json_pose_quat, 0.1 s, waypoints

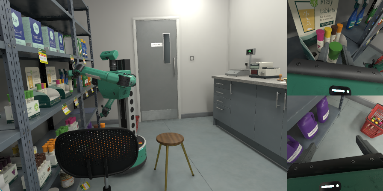R -68 -345 533, -43 -70 -56, -90 32 29, 110. L 539 -74 1098, -14 -95 -27, -99 14 0, 33. Base. Camera 1530 1391 1170, -81 -56 -17, -56 83 -5
{"right": {"position": [-0.068, -0.345, 0.533], "rotation": [0.441, 0.563, -0.683, 0.151], "gripper": 0.110}, "left": {"position": [0.539, -0.074, 1.098], "rotation": [0.458, 0.522, -0.601, 0.394], "gripper": 0.033}, "base": [0.000, 0.000, 0.000]}

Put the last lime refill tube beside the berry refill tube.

{"right": {"position": [-0.068, -0.346, 0.533], "rotation": [0.440, 0.566, -0.680, 0.153]}, "left": {"position": [0.551, -0.089, 1.100], "gripper": 0.028}}
